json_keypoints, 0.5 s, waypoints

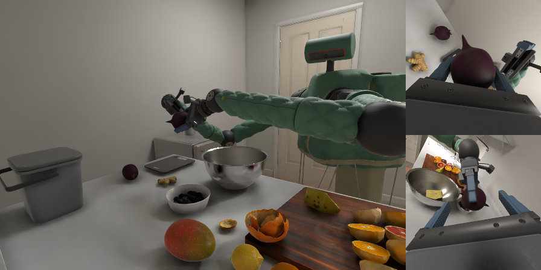R 817 167 1195, -37 92 -13, 58 34 75, 110. L 814 243 1151, 74 -52 -42, -19 -77 61, 85. Camera 712 1186 1283, 1 -98 -20, -100 0 -5
{"right": {"points": [861.0, 56.7, 1210.4, 779.2, 145.3, 1146.4, 854.1, 188.9, 1243.3]}, "left": {"points": [725.3, 305.8, 1201.5, 804.4, 203.2, 1182.8, 824.1, 283.4, 1118.6]}}

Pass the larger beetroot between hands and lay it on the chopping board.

{"right": {"points": [867.1, 86.2, 1206.3, 779.2, 158.2, 1130.6, 826.0, 212.2, 1239.2]}, "left": {"points": [679.4, 317.2, 1209.7, 753.2, 210.8, 1201.5, 779.3, 279.8, 1135.9]}}
